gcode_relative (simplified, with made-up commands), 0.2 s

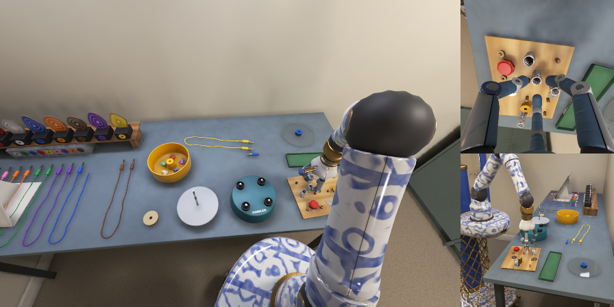R 478 -14 77, 0 1 -100, 100 9 0, 33, tips 0 -25 147, 21 12 146, -21 12 147. Base. Head 19 52. Camera 12 175 753, 58 20 -79, 32 -95 0

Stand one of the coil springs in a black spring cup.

G91 G1 X0.2 Y0.0 Z-19.8 A0.0 B0.0 C0.0 S33.9
